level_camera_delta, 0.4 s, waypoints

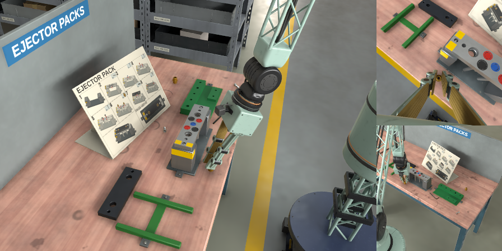R 123 774 784, -33 94 -8, -23 0 97, 16. Camera 821, 4 63 78, 100 -6 0

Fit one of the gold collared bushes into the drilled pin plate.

R469396519500504501484
